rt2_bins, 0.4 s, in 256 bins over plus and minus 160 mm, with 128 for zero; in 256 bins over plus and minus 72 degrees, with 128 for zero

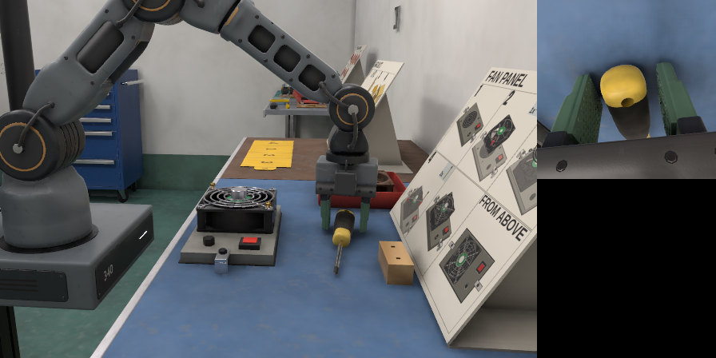R 564 16 18, 0 0 -100, 99 -12 0, 50. Base. Camera 503 -768 288, -8 97 -25, 100 9 1

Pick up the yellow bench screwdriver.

0 128 128 125 128 128 128 120 128 128 128
